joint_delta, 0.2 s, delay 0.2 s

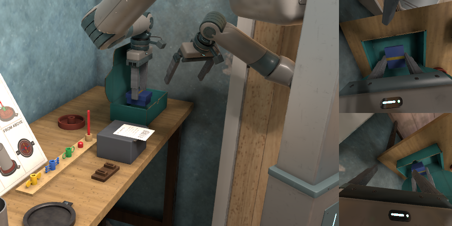R joints 5 12 -37 124 -14 -98 47, 505 -134 150, 55 -12 -83, 21 98 0, 128. L joints 50 6 -70 69 49 -86 87, 615 -16 80, 0 -2 -100, -51 86 -2, 63. Torso joints 930. Base. Camera -508 824 575, 69 -61 -37, -64 -76 6

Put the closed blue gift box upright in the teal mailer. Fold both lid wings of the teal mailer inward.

L480483495435483549471494 B500500500
